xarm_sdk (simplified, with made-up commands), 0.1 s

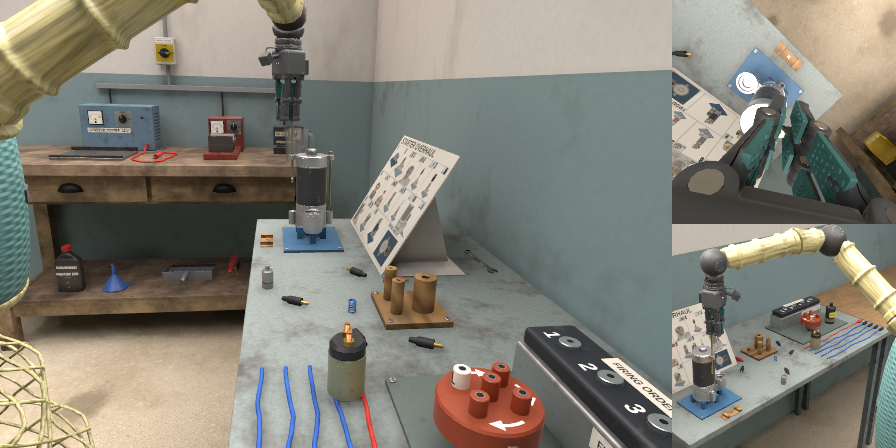R 765 -14 327, 0 1 -100, 0 100 1, 9. Base. Camera 242 -1064 392, 52 81 -29, 85 -53 3
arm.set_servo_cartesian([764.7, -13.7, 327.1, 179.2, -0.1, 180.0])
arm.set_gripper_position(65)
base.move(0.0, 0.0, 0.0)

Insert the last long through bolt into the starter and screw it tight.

arm.set_servo_cartesian([765.4, -15.7, 311.4, 179.2, -0.1, 189.0])
arm.set_gripper_position(0)
